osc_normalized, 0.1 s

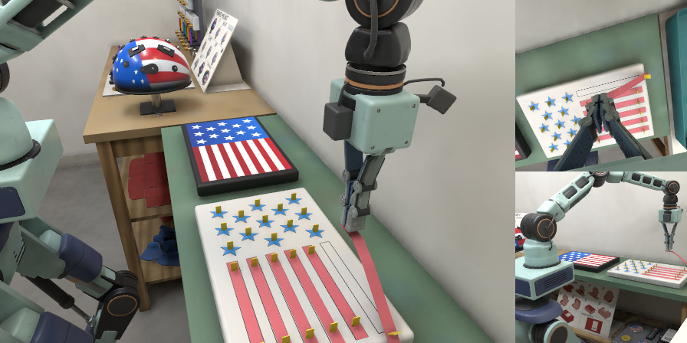R 565 -327 138, 1 0 -100, 1 -100 0, 0. Base. Camera 331 -677 442, 23 84 -50, 96 -27 -1

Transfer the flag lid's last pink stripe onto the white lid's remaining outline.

[-0.004, 0.074, -0.093, 0.000, 0.000, 0.000, 1.00, 0.000, 0.000, 0.000]
